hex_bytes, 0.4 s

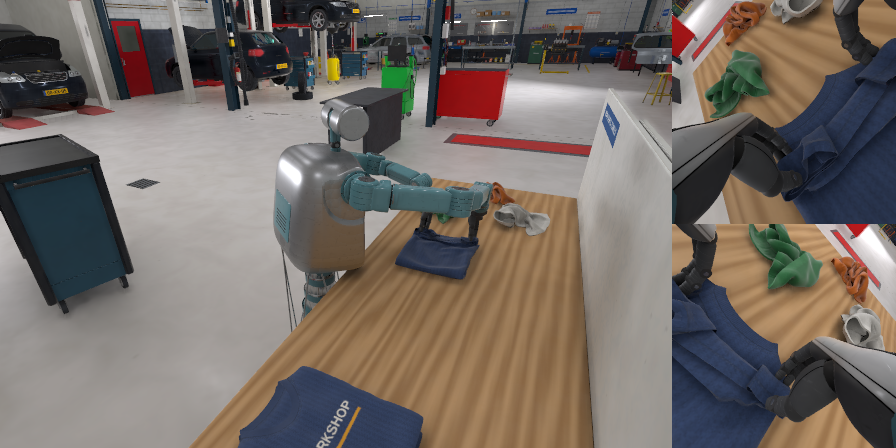R 544 773 1374, -15 94 -32, 39 35 85, 28, tips 15 25 124, 21 67 126, 4 69 126. L 362 773 1460, -19 94 -29, -50 -35 -79, 28, tips 15 -26 125, 21 -68 126, 4 -69 126. Base. Camera 1623, -1 45 89, 100 3 0

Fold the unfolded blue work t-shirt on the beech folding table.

8037DD81967F7EC80879A80380880480880C8037FC81080280681F81397A80281C7888007EC8018097E27FC8097F2802800800800
